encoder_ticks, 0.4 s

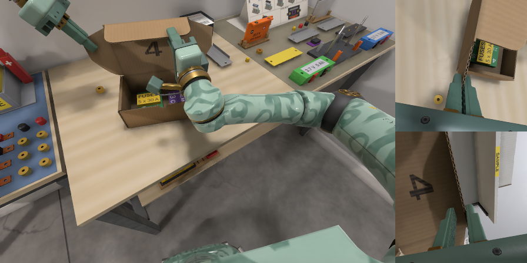R joints 77 29 -80 118 -10 -88 19, 621 -48 204, 96 17 22, -23 0 97, 17. L joints 108 22 -70 45 143 -116 -25, 684 157 178, -1 -50 -87, -100 0 1, 2. Torso joints 189. Base. Camera 207 -16 408, 55 -13 -83, -22 -98 0
2928,2378,1135,3394,1939,1043,2269,17,3277,2300,1249,2555,3677,729,1759,2,189,0,0,2048

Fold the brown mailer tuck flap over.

2932,2445,1249,3523,2256,980,2195,22,3273,2313,1253,2580,3674,739,1762,0,188,0,0,2048
